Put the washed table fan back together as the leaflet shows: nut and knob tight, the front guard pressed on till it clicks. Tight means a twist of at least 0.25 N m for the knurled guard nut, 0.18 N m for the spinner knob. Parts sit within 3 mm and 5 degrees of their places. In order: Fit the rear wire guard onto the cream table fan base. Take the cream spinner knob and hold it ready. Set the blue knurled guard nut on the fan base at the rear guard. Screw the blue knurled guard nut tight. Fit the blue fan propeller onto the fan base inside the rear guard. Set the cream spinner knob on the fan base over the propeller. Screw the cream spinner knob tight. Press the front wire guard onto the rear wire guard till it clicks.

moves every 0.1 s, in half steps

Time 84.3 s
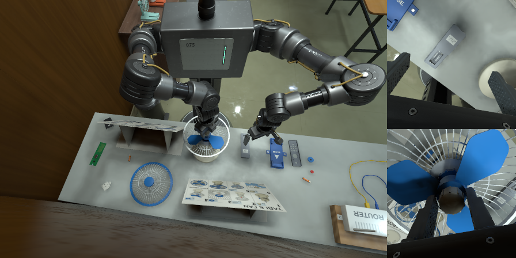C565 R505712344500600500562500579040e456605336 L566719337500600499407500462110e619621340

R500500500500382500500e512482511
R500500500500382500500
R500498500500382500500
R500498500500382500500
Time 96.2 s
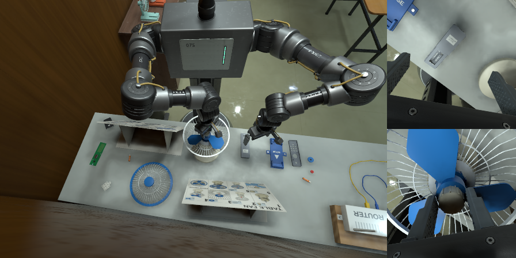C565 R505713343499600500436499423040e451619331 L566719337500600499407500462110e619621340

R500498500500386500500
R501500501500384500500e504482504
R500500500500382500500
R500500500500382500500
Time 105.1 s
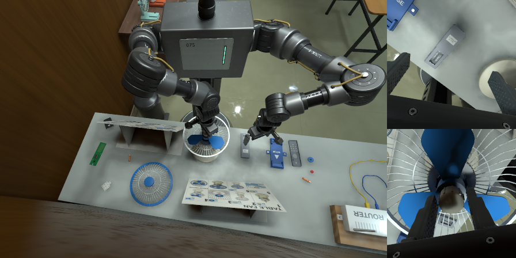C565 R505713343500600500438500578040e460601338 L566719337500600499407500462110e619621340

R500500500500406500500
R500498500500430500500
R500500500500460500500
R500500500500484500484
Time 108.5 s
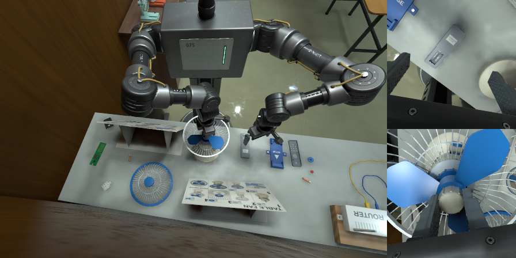C565 R505713343500600500525500403031e452616332 L566719337500600499407499462110e619621340

hold
R500502500500516500490e501496501
R500502500500534500500
R500504500500540500500
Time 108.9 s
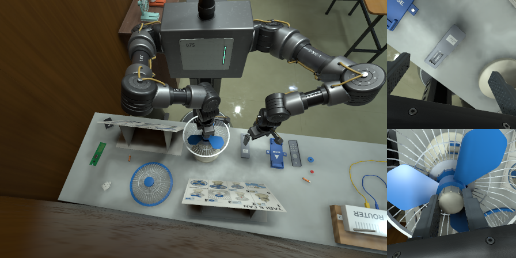C565 R505713343500600500515500401031e452615332 L566719337500600499407499462110e619621340

R500504500500540500500
R500504500500538500500
R500504500500536500500
R500504500500534500500
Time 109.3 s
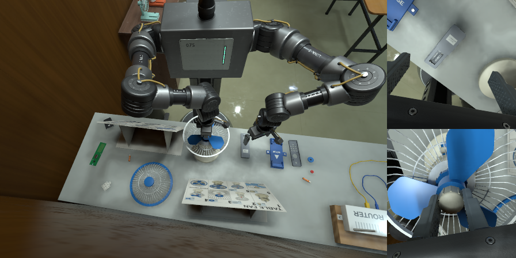C565 R505713343500600500490500401031e452617332 L566719337500600499407499462110e619621340

R500504500500532500500
R500504500500528500500
R500504500500526500500
R500504500500518500500
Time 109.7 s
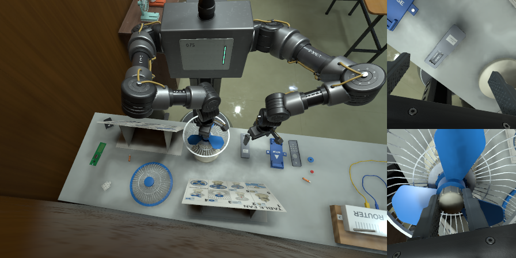C565 R505713343500600500472500404031e452618331 L566719337500600499407499462110e619621340

hold
hold
R500502500
R500502500500502500510
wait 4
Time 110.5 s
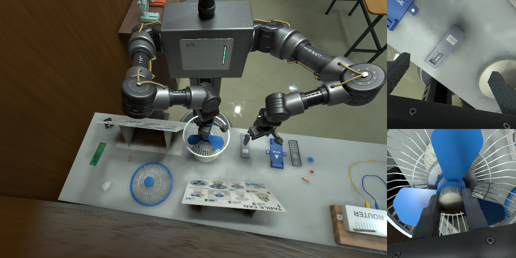C565 R505713343500600500469500405030e452618331 L566719337500600499407499462110e619621340

hold
hold
hold
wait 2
R499476501
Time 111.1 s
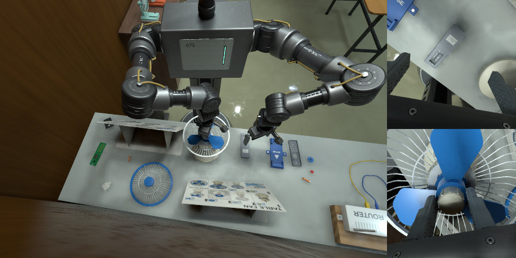C565 R505714343500600500468500405040e452618331 L566719337500600499407499462110e619621340

R494454497500504500531
R476438485500514500500e461448509
R449440470500526500500e435452510
R416454449500534500500e404466507
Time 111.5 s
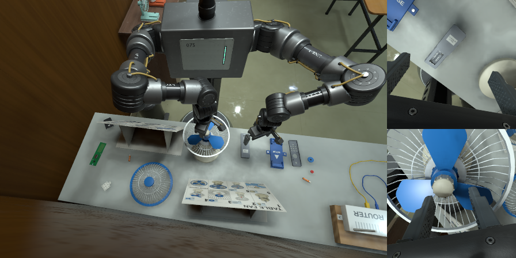C565 R501703341500600500460500408055e445610333 L566719337500600499407499462110e619621340

R394472434500540500500e386486506
R381492427500544500500e380500509
R380506426500544500500e384510513
R383524431500544500500e394524515
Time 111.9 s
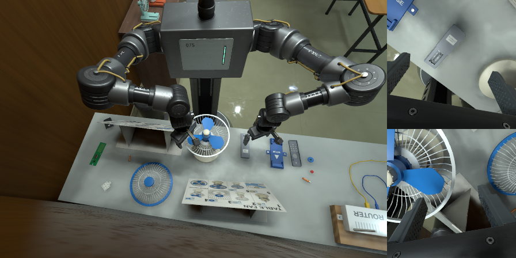C565 R478700327500600500435500424071e422609335 L566719337500600499407500462110e619621340

R383536434500544500500e404532516
R386552437500544500500
R387560438500544500500
R391572443499544501500
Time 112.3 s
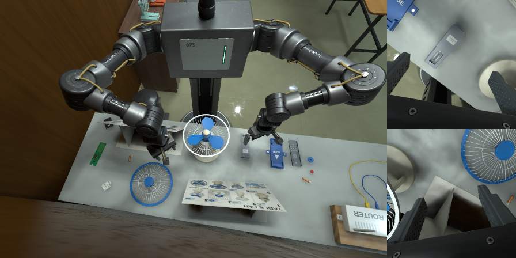C565 R455710315501600501415501447071e404617338 L566719337500600499407499462110e619621340

R396576444499544501500
R403584448499544501500
R410588449499544501500e468560508
R426594456497540500500e483564503
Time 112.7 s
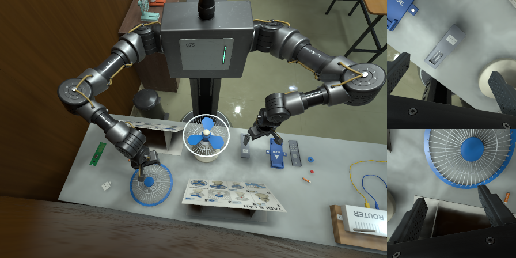C565 R436726304500600501403500474071e395630341 L566719337500600499407499462110e619621340

R440594461497536500500e492566500
R464580474497526500500e500556497
R481558485500516500500e508540494
R496532493500508500500e508522494
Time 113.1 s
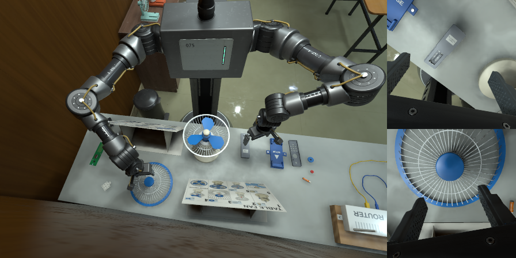C565 R426742299500600500400500494071e394641340 L566719337500600499407500462110e619621340

hold
hold
hold
R500500500
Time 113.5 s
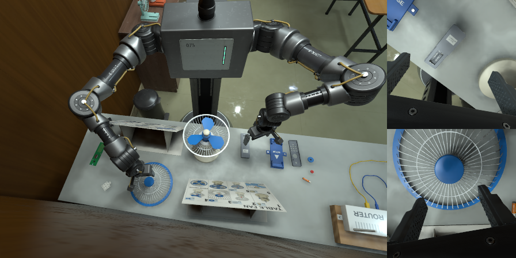C565 R426743298500600500400500495071e395641340 L566719337500600499407499462110e619621340

R501510496500502500500
R501528487500506500500
R502546480500510500500
R501560476499512501500
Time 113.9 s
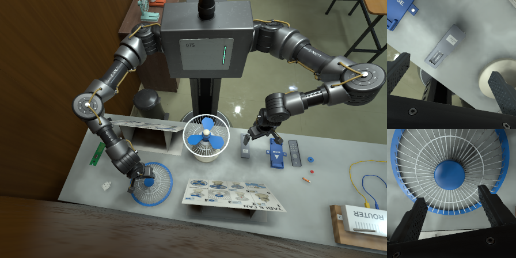C565 R426748296500600500400500499071e397645339 L566719337500600499407499462110e619621340

R501560479499510501500
R500554489
R500542497
R500536500
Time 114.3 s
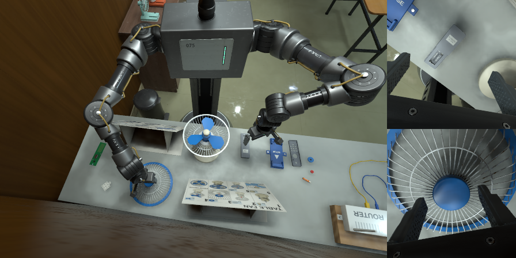C565 R426759293500600500400500503071e402654337 L566719337500600499407500462110e619621340

R500524500
R499512501
hold
hold
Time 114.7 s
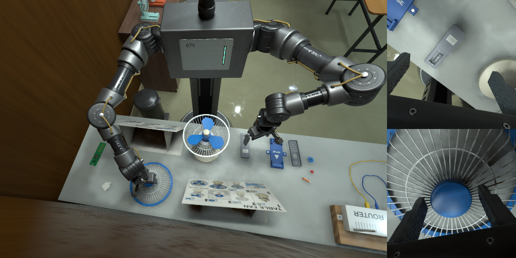C565 R426762293500600500400500503071e403656337 L566719337500600499407500462110e619621340

R500500500499500499460
R500500500499500499460
R500500500500500500460
hold
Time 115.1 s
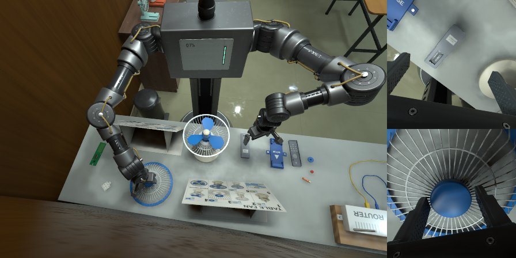C565 R426762293500600499400500503056e402656338 L566719337500600499407500462110e619621340

R500502500501500501460
R500502500500500500490
R500498500500500500490
R500478500500500500490
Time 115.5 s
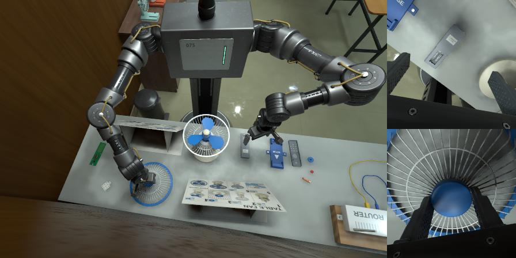C565 R426762293500600500400500503051e403656338 L566719337500600499407499462110e619621340

R500452500e489462497
R503414503e477432503
R507388507500496500500
R516370510500484500500
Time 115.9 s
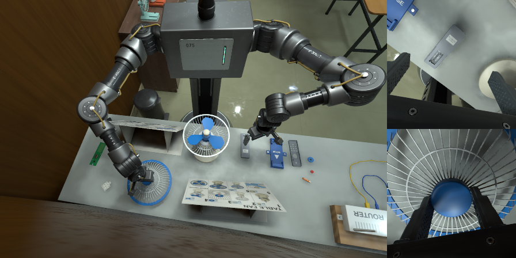C565 R427747294500600499400500502051e399645338 L566719337500600499407500462110e619621340

R524368515500468500500
R534368522501460501500e496408507
R546368527501456501500e503406508
R557374533501456501500e511410508
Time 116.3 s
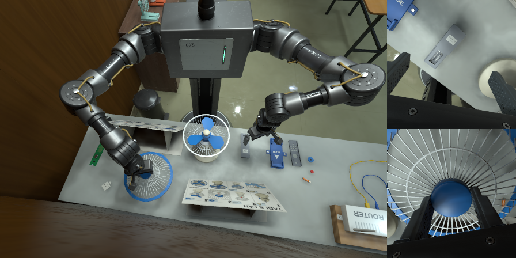C565 R433721298500600499402500478051e396627340 L566719337500600499407500462110e619621340

R566378538500456500500e519412510
R572386544501456499500e528410511
R576390548501454499500e537404513
R582402557501456501500e544412512
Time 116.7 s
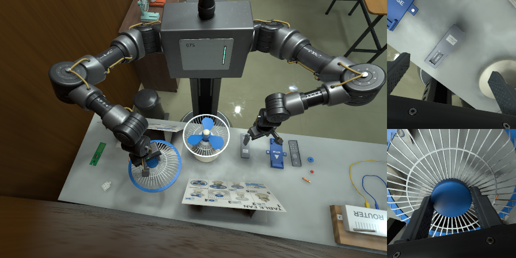C565 R447699306501600499413500450051e401609342 L566719337500600499407500462110e619621340

R590410565501456501500e548424510
R598428575500454500500e554440508
R602444579501454499500e559450505
R609466583501456499500
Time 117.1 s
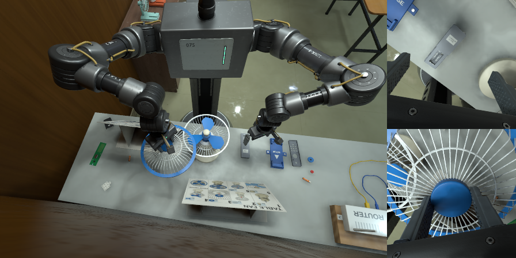C565 R463685317500600498430499429051e411596344 L566719337500600499407500462110e619621340

R615484580503456500500
R617508577501456501500
R619522573500456500500
R613534564501464499500e609510482
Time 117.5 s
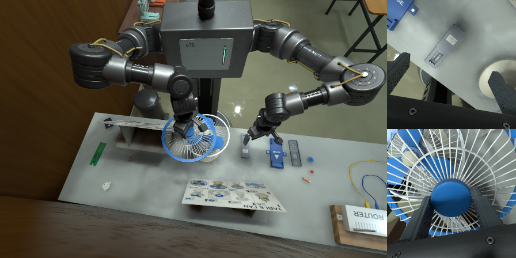C565 R488684334500600499457499410051e430594340 L566719337500600499407500462110e619621340

R599536556501472499500
R573534543
R550526529
R524514515
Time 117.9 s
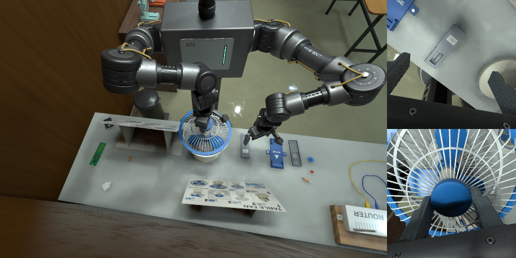C565 R504691343500600500469500405051e447597338 L566719337500600499407499462110e619621340

R507504504
hold
hold
R500500500500498500500
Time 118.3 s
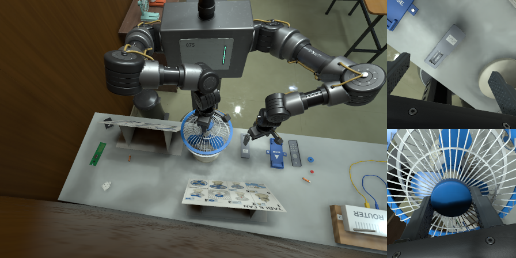C565 R505691343501600500469500405051e448598338 L566719337500600499407500462110e619621340

hold
hold
hold
R499514501
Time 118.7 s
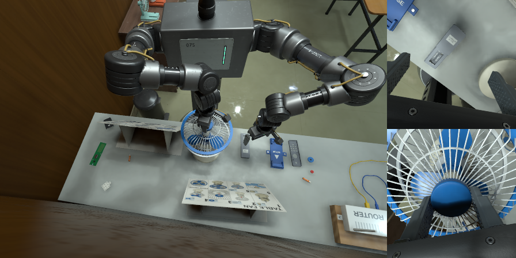C565 R505691343501600500470500405051e448598338 L566719337500600499407500462110e619621340

R497530500
R496544501
R497544500
R499538501501500501500
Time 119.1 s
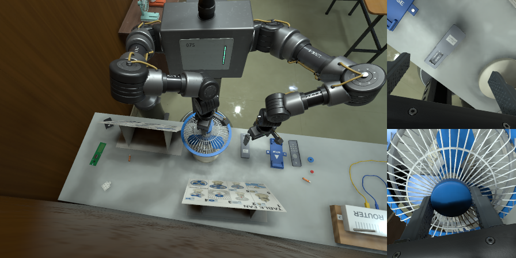C565 R505700343500600500470500405051e449603336 L566719337500600499407500462110e619621340

R500530503
R501520501
R500516500
R500512500
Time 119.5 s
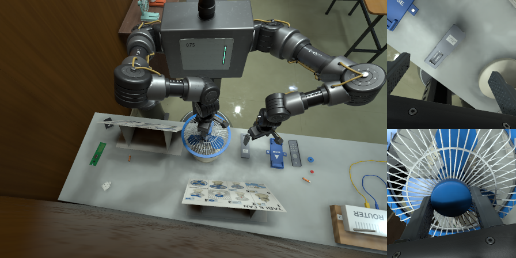C565 R505704343500600500470500405051e450607334 L566719337500600499407499462110e619621340

R500510500
R500506500
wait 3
R500508500
R499512501
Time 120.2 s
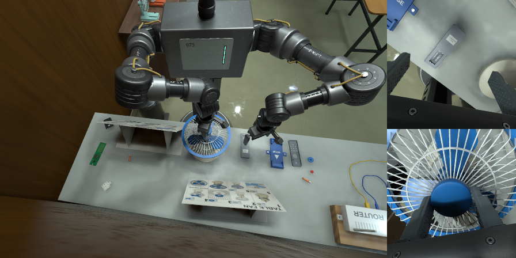C565 R505705343500600500470500405051e451608334 L566719337500600499407499462110e619621340

R499514501
R497518500e504508499
R497522500e507510498
R497524500
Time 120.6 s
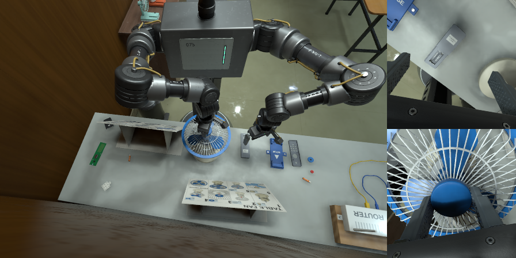C565 R505705343500600500470500405051e451608334 L566719337500600499407499462110e619621340

hold
hold
hold
R499516501
R499508501
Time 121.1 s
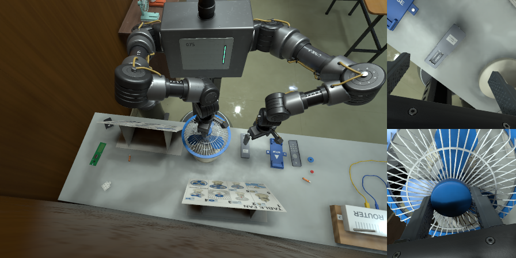C565 R505705343500600500470500405051e451608334 L566719337500600499407499462110e619621340

R499500501
R499494501
R499492501
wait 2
R499496501
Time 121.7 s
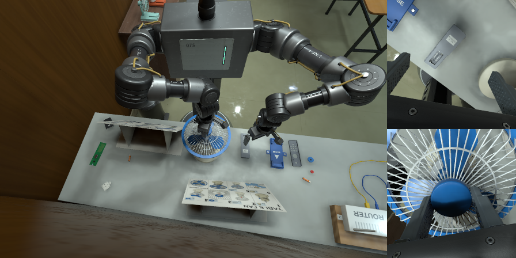C565 R505705343500600500470500405051e451608334 L566719337500600499407499462110e619621340

R499498501500500500520
hold
hold
hold
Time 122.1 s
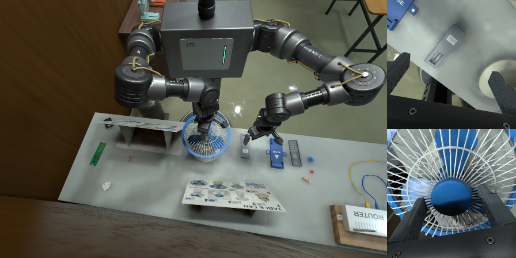C565 R505705343500600500470500405071e451607334 L566719337500600499407500462110e619621340

R500502500
hold
hold
hold
R497478500
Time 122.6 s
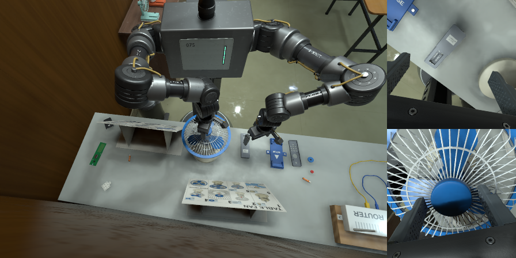C565 R505705343500600500470500405071e451608334 L566719337500600499407500462110e619621340

R492456500500500500538
R472438498
R443438498
R407448496e403456520
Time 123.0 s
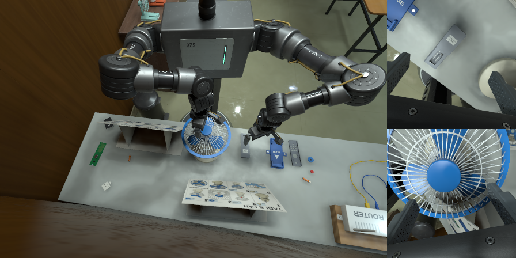C565 R500695343500600500470500405096e443600337 L566719337500600499407499462110e619621340

R383466495e382468522
R370484494e370486522
R366496495e366500526
R366506495e368510534
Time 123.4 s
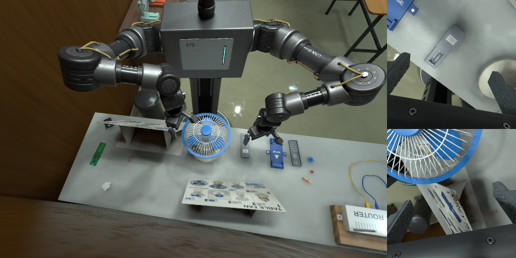C565 R471690342501600500470500405109e418596342 L566719337500600499407499462110e619621340

R366510495e369518541
R367512494e372522549
R367514494e378526557
R374518495
